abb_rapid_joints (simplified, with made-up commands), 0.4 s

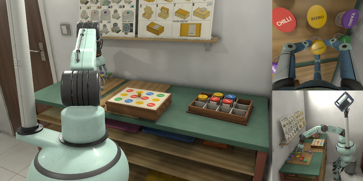R joints -33 58 46 -8 58 65, 608 395 66, 21 8 -98, 86 -49 14, 40, tips 0 -26 146, 25 14 146, -25 14 146. Torso joints 280. Base. Camera -566 -489 535, 82 44 -37, 45 -89 -5
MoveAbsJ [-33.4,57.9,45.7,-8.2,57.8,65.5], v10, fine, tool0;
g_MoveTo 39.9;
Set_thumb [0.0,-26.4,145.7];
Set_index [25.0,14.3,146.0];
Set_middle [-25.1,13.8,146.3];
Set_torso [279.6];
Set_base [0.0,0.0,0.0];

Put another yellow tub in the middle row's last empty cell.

MoveAbsJ [-31.7,49.7,52.9,-7.7,58.5,64.1], v200, fine, tool0;
g_MoveTo 24.9;
Set_thumb [0.0,-13.7,140.7];
Set_index [7.5,4.6,138.5];
Set_middle [-6.1,3.8,138.2];
